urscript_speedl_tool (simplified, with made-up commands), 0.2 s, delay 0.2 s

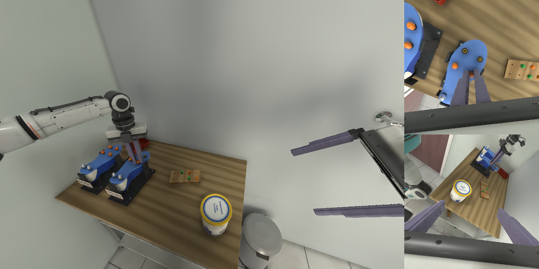R 250 266 214, -74 62 26, 3 -36 93, 128. L -275 416 432, 0 100 0, 96 0 29, 13. Base. Camera 537, 0 55 83, 100 0 0

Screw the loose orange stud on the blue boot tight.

right: speedl(in_tool([0.000, 0.000, 0.000, 0.00, 0.00, 0.00]), a=5)
right: rq_move(0)
left: speedl(in_tool([0.000, 0.000, 0.000, 0.00, 0.00, 0.00]), a=5)
left: rq_move(210)
set_base([0.000, 0.000, 0.00])
